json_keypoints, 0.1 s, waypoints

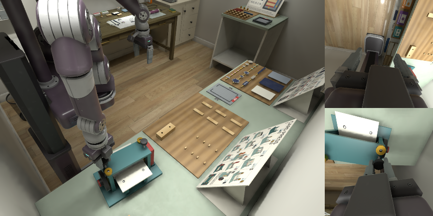R -58 -361 1026, 0 2 -100, -98 -22 -1, 28. L 412 -40 1148, 0 0 -100, 0 -100 0, 94. Base. Camera -198 -769 1679, 53 49 -69, 71 -70 5
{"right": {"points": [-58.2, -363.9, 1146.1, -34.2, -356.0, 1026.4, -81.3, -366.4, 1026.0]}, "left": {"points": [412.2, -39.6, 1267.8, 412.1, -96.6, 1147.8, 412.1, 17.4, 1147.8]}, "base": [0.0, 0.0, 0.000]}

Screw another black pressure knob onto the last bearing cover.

{"right": {"points": [-60.1, -368.7, 1147.3, -41.4, -372.3, 1027.3, -79.1, -363.6, 1027.4]}, "left": {"points": [413.5, -40.7, 1267.6, 413.5, -97.6, 1147.5, 413.5, 16.4, 1147.6]}, "base": [0.1, -0.3, 0.000]}
